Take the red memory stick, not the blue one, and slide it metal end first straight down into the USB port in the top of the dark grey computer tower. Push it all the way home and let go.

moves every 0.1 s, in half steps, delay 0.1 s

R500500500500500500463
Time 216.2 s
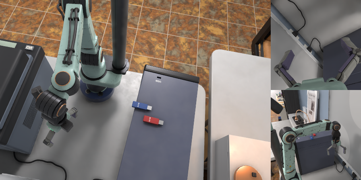C565 R458656290489599498553508584092e470602357

R503498501493510498500
R507496506483528494500
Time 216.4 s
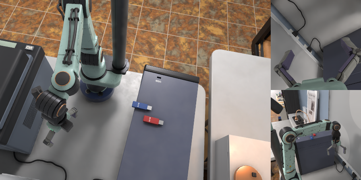C565 R458656290489599498553508584092e470602357

R514490510471550485500
R523482515462570473500
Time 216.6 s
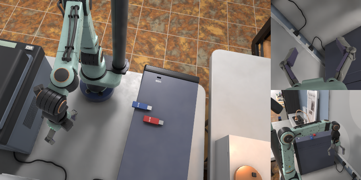C565 R458656290490599494559511580071e470601359

R532470518461582463500
R541458519463588452500
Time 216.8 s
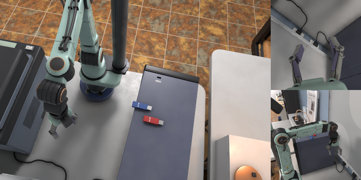C565 R460655291493599487570514570055e470601365

R548450521472588442500
R554442518480586435500
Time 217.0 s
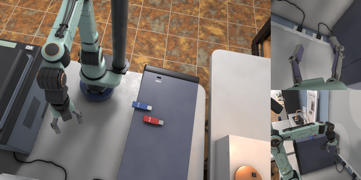C565 R464651293502597474589510544055e470601372

R558440517493584428500
R561438516504580424500e441510530
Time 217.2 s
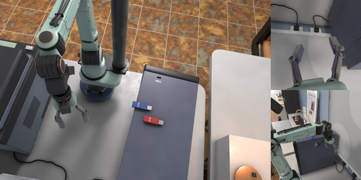C565 R468647295513594467597494522055e468602377

R565442514515576420500
R567444514525570418500
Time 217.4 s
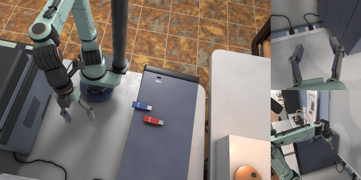C565 R473642296524590463596474500055e464602380

R567450509534566419500
R567456509543564420500
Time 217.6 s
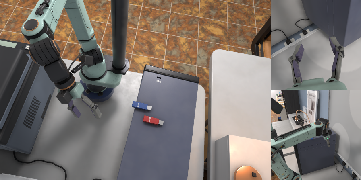C565 R478637297537585463586454480055e458603381

R569462507550560422500
R570468506556556422500
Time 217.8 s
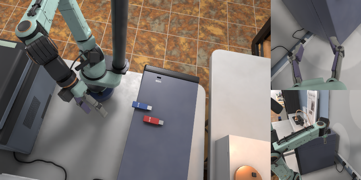C565 R484633298549580465569440460055e452604380

R570476504561552424500
R571482501567550426500
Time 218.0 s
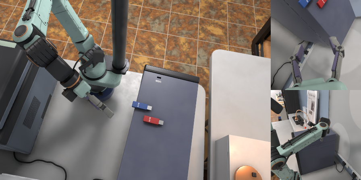C565 R488631298558575468554435446055e445606378

R571492501571546427500
R570498500574544428500
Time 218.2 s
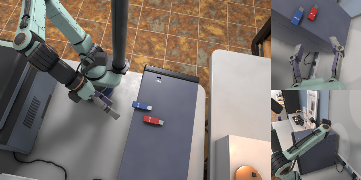C565 R495630298571565472526440425055e439608375

R570508500576540429500
R570516498577538431500
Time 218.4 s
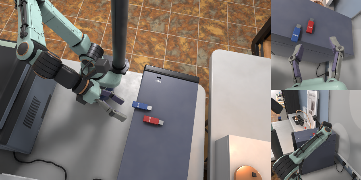C565 R500629298580555476505453412055e434611371

R563520496571532438500
R552522496560526448500
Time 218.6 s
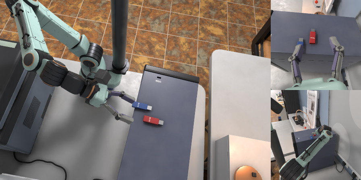C565 R505630298585547477492468405055e430613367

R535516498540516464500
R521510499
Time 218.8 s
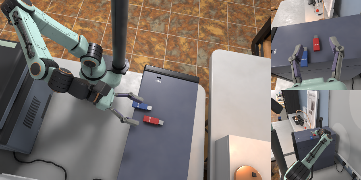C565 R510632298591535478479493402055e427615364

hold
hold
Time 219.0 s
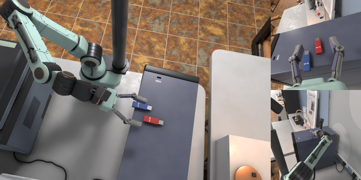C565 R512633298592531478477500403055e425616362

R500500500500500500500
hold
R502502499501500497469
R512510498498496490500
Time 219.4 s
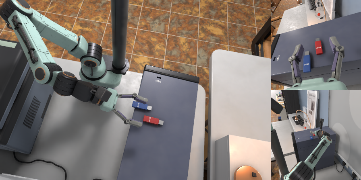C565 R512633298592531478477500403055e425616362

R522520496497492482500
R528526494495490476500
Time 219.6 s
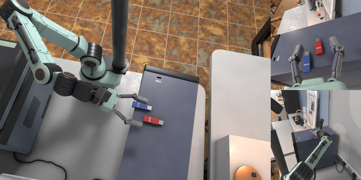C565 R513634298593530478477500403055e425617361

R526530495495490476500
R520532497495490476500
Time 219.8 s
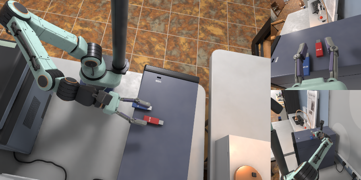C565 R515636297595524481480501402030e424618357

R514534497496490478500
R508532499
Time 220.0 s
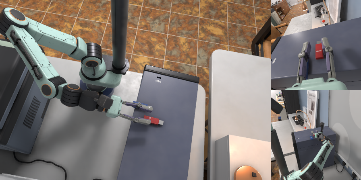C565 R517638297597517483483500402024e423620353

R504530499
R500526500
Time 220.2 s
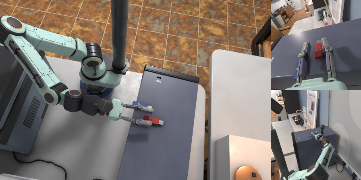C565 R517640297598512485485500401024e421623349

R500522500
hold
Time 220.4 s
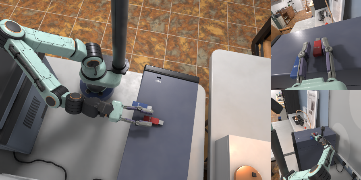C565 R518643296598510486486501401024e420624348

hold
R500502500
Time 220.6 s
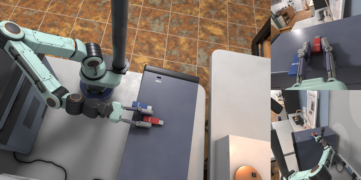C565 R518645297598510486486501401024e420625347

hold
hold
R500500500500500500476
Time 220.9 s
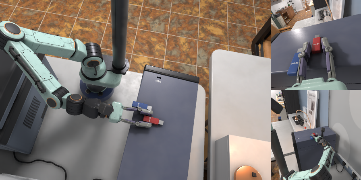C565 R518645297598510486486501401024e420625347

hold
hold
hold
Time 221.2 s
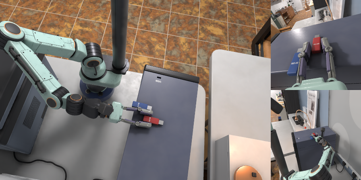C565 R518645297598510486486501401023e420625347

hold
hold
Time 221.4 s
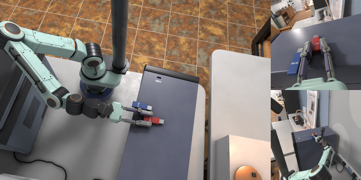C565 R518645297598510486486501401017e420625347

R500496500498500501500
R501482502496496506500
R502468506493492511500
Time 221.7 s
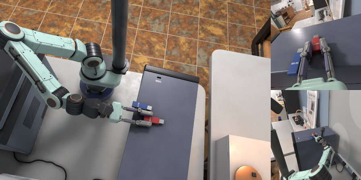C565 R518645297598511486486500401017e420625347

R503458509488484519500
R505456513482478526500
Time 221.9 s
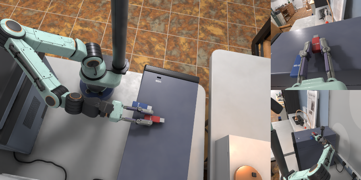C565 R518642297598514488488498401017e421623348

R505460519478474532500
R506462523476472534500
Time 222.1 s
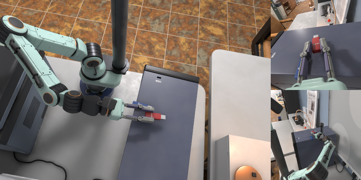C565 R518638298598520493495492400017e423621349

R509466529476470534500
R511468530476470534500
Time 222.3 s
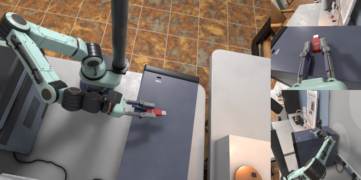C565 R519635300596530499504485401017e425619349

R513470534476470534500
R513474536476472534500
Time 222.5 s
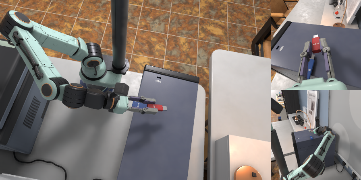C565 R520633302592539505514480403017e428617349

R515476539476472534500
R515478541476472534500
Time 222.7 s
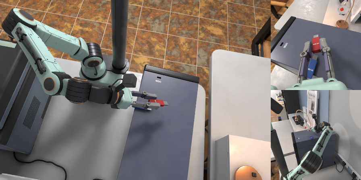C565 R520631305589546508521476405017e431615349

R514480544476470534500
R514482544476470534500
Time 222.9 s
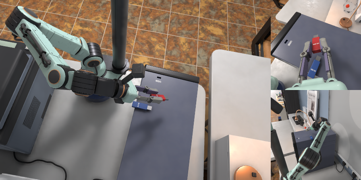C565 R522629309582557512533472410017e434613349

R515486546476470534500
R514488544476472534500
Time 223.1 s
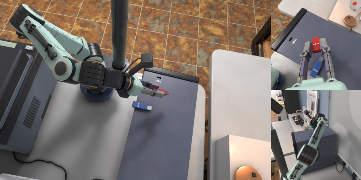C565 R523628312575565515543469415017e438611349

R517490545476472534500
R516492543476472534500
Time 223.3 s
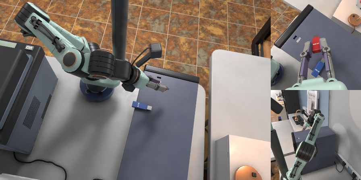C565 R524627316567573515553469421017e442609349

R516494543475470535500
R513496542476470534500
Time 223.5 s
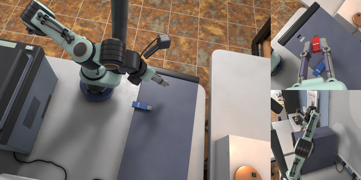C565 R525626319558580515562469428017e445607350

R513496540476472534500
R513498540476472534500
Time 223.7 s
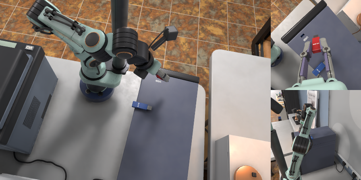C565 R526626323549586514570471435017e450606350

R513500536476472534500
R511502534477472536500
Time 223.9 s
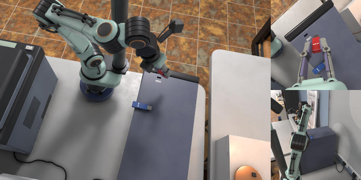C565 R527625326540591512578474443017e454605351

R509504531477472536500
R508506527477472536500
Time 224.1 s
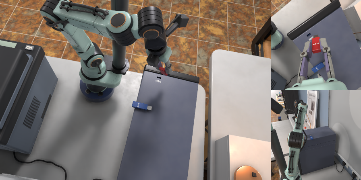C565 R528626328529595508584478451017e458604352

R508508523476470534500
R506510517476470534500
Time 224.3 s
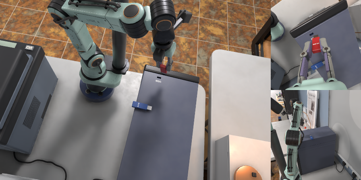C565 R529626331519598504590484459017e463603354

R503512514475470535500
R501514508476474532500
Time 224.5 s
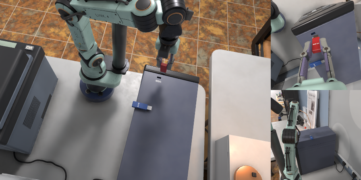C565 R529627332510599499594490467017e467602356

R501518504483482523500
R501520502
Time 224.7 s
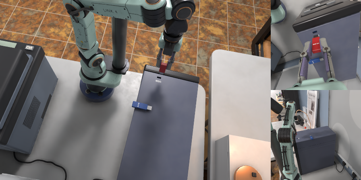C565 R529628333501600492597497475017e471601359

R500520500
R500516500
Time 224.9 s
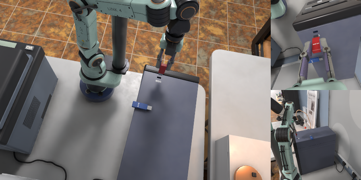C565 R529630333498599490597500477017e473601361

hold
hold
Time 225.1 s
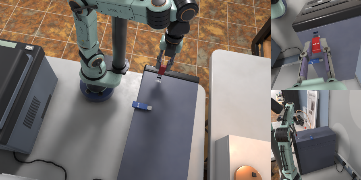C565 R530631333498599490597500478017e473601361

hold
hold
R500502500
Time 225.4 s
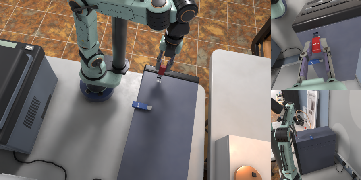C565 R530631333498599490597500478017e473601361

R499508503
R499512503
R499514503
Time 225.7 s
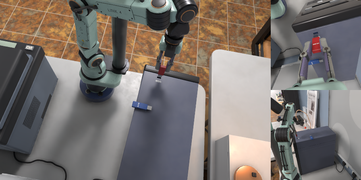C565 R530632333498599490597500478017e473601361

R500514500
hold
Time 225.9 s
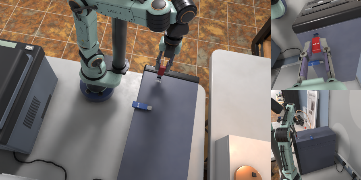C565 R529633333498599490597500478017e473601361

R500508500
R500506500
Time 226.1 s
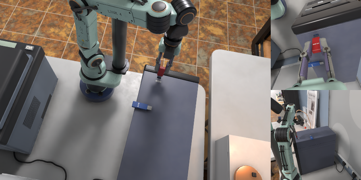C565 R529634333498599490597500477017e474601362

R500506500
hold
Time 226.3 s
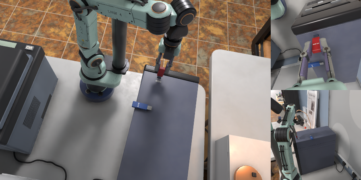C565 R529634333498599490597500478017e474601362

R499506498
R499506498
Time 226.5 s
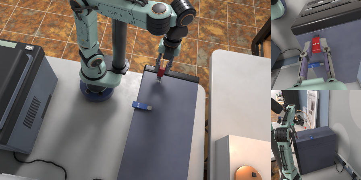C565 R529635333498599490597500478017e474601362

R499510498
R500510500
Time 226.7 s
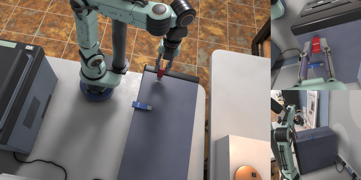C565 R529635333498599490597500478017e474601362

R500512500
R500512500
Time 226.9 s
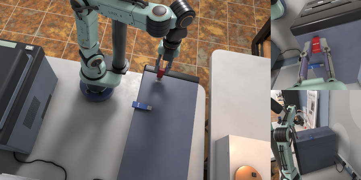C565 R529636333498599490597500478017e474601362

R500512500
R500510500
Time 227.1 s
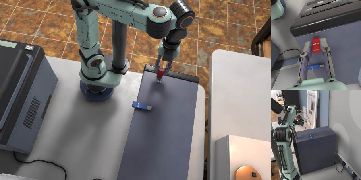C565 R529637333498599490597500478018e475601362

R500510500
hold
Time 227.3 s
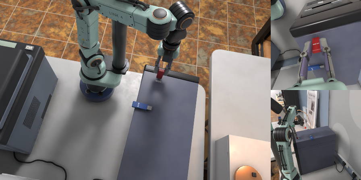C565 R529638333498599490597500477017e475601362

R502508499
R500500500
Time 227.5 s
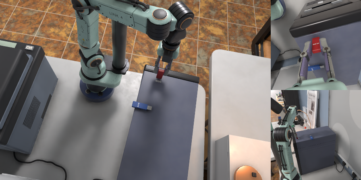C565 R529638333498599490597499477017e475601362

hold
hold
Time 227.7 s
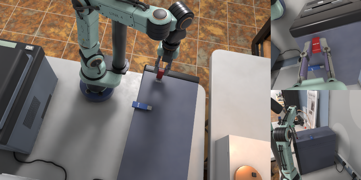C565 R529638333498599490597499477017e475601362

hold
hold
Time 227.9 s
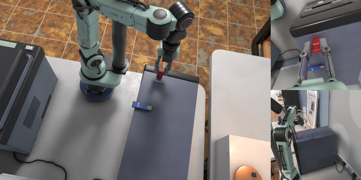C565 R529638333498599490597500477017e475601362

hold
R500500500500500500528
hold
